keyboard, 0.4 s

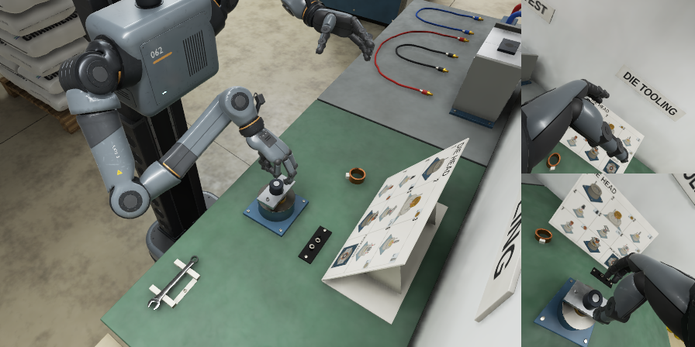R 23 749 655, 1 100 -6, 80 -5 -59, 63, tips 17 7 124, 27 87 124, 6 86 125, -13 40 67. L 189 479 808, 0 27 -96, -100 3 1, 96, tips 17 13 122, 29 -106 123, 6 -107 125, -18 -107 121. Base. Camera 918, -2 76 65, 100 3 0

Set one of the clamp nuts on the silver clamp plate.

R> d1 r4 L> r5
